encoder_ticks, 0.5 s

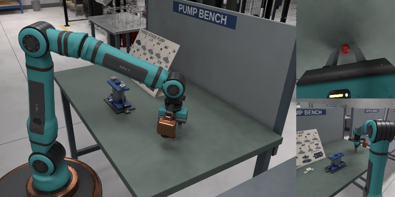R joints 46 2 108 0 69 96, 482 -430 16, 0 0 -100, 63 -78 0, 45. Camera -152 -1163 694, 51 72 -47, 82 -57 0
2567,2075,3279,2049,2836,3136,45

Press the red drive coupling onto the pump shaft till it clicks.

2567,2076,3278,2049,2838,3136,0
